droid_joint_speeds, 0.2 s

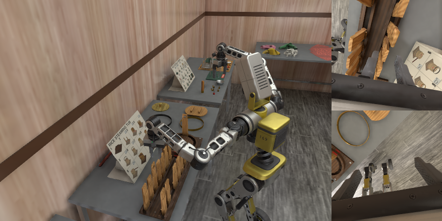R joints 135 23 -123 52 -50 106 -158, 516 -232 402, 0 0 -100, 0 -100 0, 110. L joints 98 101 -73 89 -92 115 -66, 264 594 239, 0 0 -100, 80 59 0, 34. Torso joints 387. Base. Camera -597 1200 1117, 68 -54 -50, -64 -77 -4

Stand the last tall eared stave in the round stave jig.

[0.00, 0.00, 0.00, 0.00, 0.00, 0.00, 0.00, 0.00, -0.05, 0.06, 0.10, -0.34, -0.17, 0.01, -0.81, 0.69, 0.000, 0.000, 0.000, 0.00]
